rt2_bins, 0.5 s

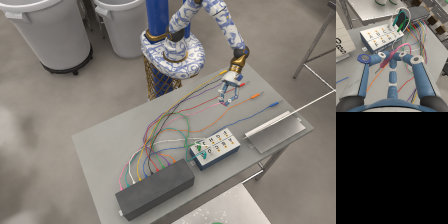R 585 -29 1070, 51 -68 -52, -83 -56 -8, 6, tips 0 -15 146, 7 7 143, -6 6 143. Base. Camera 1080 -560 2007, -51 24 -83, 47 88 -4

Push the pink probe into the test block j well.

0 182 39 130 44 105 164 241 128 128 128 130 127 129 126 128 129 128 128 128
